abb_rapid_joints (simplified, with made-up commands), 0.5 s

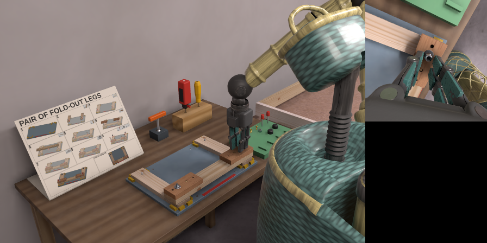R joints 148 28 28 126 127 48 128, 580 -160 99, 0 0 -100, -96 -30 0, 23. Torso joints 504. Camera -418 644 862, 77 -44 -46, -52 -85 -5
MoveAbsJ [148.3,28.2,28.1,126.0,126.8,48.3,127.6], v10, fine, tool0;
g_MoveTo 23.2;
Set_torso [504.2];

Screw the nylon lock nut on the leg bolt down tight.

MoveAbsJ [142.0,38.8,37.5,126.9,116.7,59.0,70.8], v100, fine, tool0;
g_MoveTo 19.6;
